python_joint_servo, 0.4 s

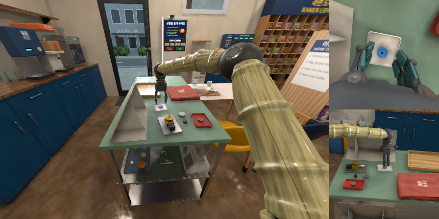R joints 124 5 43 63 -39 -75 29, 910 14 62, 0 0 -100, 13 -99 0, 59. Torso joints 429. Camera 141 -2 441, 86 -1 -51, -2 -100 0
arm.servo_j([2.170, 0.094, 0.756, 1.108, -0.675, -1.308, 0.500])
arm.gripper.move(0.059)
torso.move(0.429)

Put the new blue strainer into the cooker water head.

arm.servo_j([2.159, 0.104, 0.756, 1.158, -0.696, -1.264, 0.528])
arm.gripper.move(0.048)
